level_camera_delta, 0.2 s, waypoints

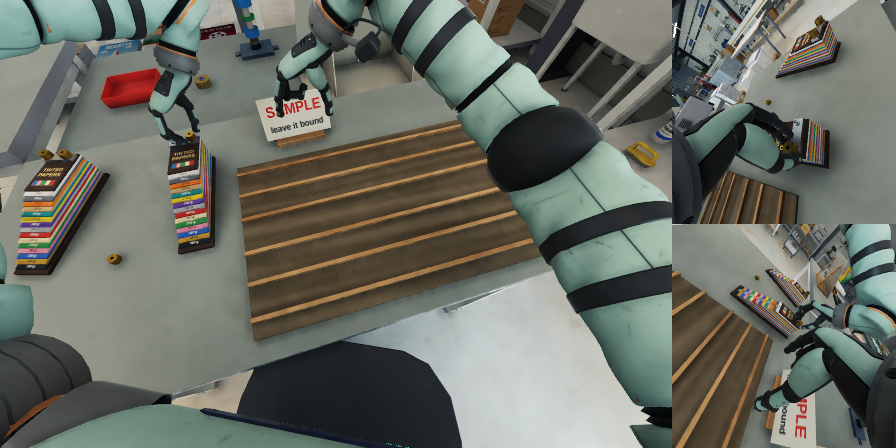R -64 271 379, 0 100 0, -100 0 -2, 50, tips 13 -3 104, 12 82 105, 5 36 62. L -315 332 404, 0 100 0, 57 0 82, 23, tips 13 -22 104, 20 -57 105, 5 -58 106. Base. Head 9 49. Camera 423, -3 87 49, 100 3 0

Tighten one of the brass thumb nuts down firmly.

R500500500500501500499t499501500i500500500m500501499 L499488500500464500501t500500500i500501500m500500500 B500500499
